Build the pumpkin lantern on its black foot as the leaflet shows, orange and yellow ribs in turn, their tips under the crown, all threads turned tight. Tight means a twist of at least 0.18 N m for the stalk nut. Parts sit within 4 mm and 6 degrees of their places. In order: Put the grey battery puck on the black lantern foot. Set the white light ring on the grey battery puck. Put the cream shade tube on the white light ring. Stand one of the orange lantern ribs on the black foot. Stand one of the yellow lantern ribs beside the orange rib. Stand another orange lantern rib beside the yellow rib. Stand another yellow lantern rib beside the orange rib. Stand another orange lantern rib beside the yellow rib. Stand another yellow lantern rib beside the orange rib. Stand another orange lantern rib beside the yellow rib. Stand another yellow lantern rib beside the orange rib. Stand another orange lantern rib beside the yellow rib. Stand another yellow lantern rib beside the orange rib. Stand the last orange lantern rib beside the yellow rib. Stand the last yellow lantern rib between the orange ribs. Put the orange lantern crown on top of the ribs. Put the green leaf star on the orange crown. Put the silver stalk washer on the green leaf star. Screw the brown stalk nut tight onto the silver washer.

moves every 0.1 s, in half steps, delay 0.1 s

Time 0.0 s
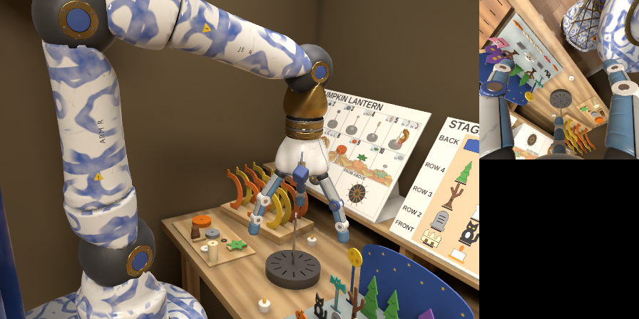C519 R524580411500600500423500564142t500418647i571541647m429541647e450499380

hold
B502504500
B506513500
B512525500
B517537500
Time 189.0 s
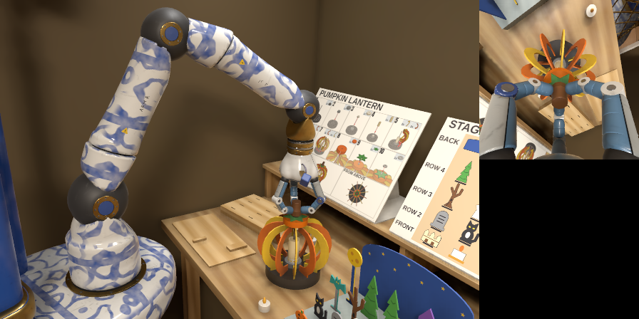C519 R532609477500600500418500557021t500481632i517509632m485509632e464508455

R500500500498608499500
R500500503498608499500i490497495
R500500503500608500500e494504525
R500500503500608500500
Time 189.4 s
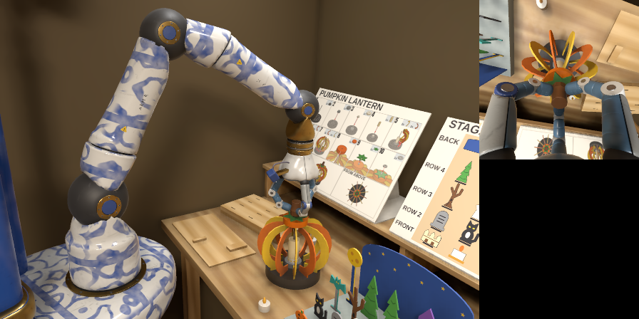C519 R532609477500600500487500599021t500481632i517509632m484508632e463508458

R500500503500606500500
R502500501500608500500
R503500502500608500500
R502500504500608500500
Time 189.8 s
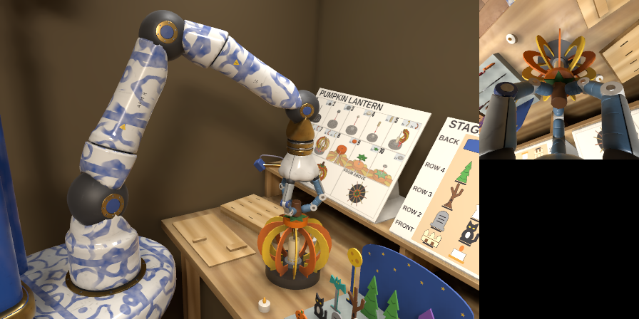C519 R532609477500600500564500577021t500481632i517508632m484508632e461509463

R500500503500608500500
R502500501500608500500e493510530
R503500502500608500500
R503500502500608500500
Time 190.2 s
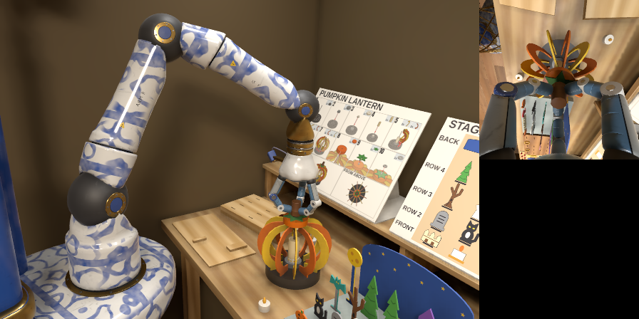C519 R532609477500600500600500504021t500481632i517508632m484508632e460510468

R502500501500606500500
R502500501500608500500
R502500501500610500500
R503500500500610500500e491518538
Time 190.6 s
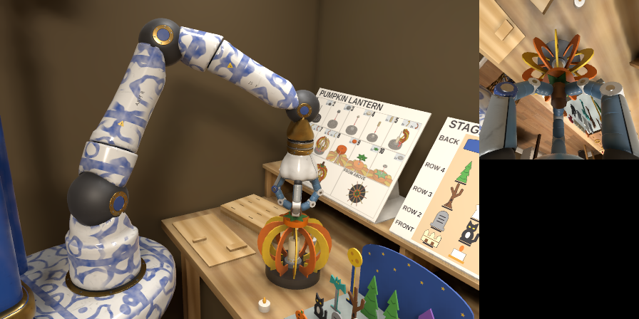C519 R532609477500600500571500430021t500481632i516509632m484508632e459512474

R503500500500608497500
R503500500500606497500
R501500498500608500500
R501500498500610500500
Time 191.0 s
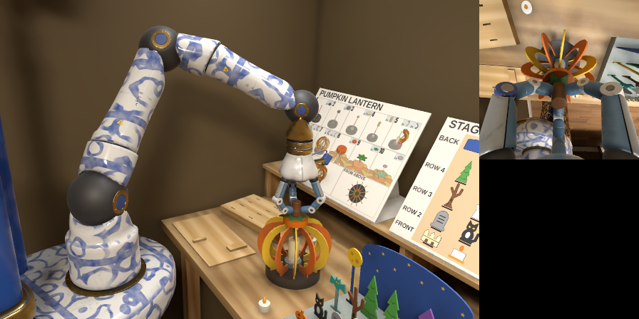C519 R532609477500600500497500400021t500481632i516509632m483508632e457516482

R500500500500608500500e493532542
R501500498498602499500t500503498i494499496m506497497
R501500498498584499500t500501500i499500500m501499500
R501500498500552500500t500499500i501500500m499500500
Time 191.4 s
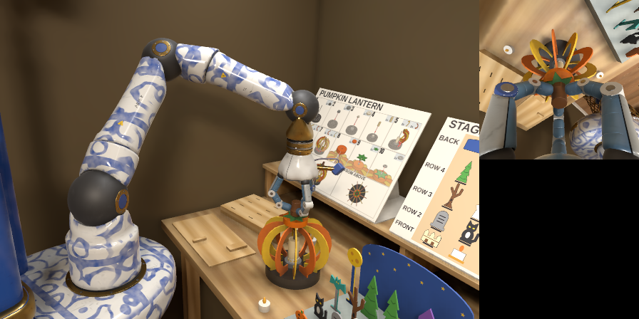C519 R532609477500600500427500432021t500481632i516509632m483508632e456523491

R501500498500494500500t500498500i501500500m499501500
R501502498500444500500t500498500i501501500m498501500
R501502498500412500500t500497500i502501500m498501500
R501500498500396500500t500496500i503502500m497502500
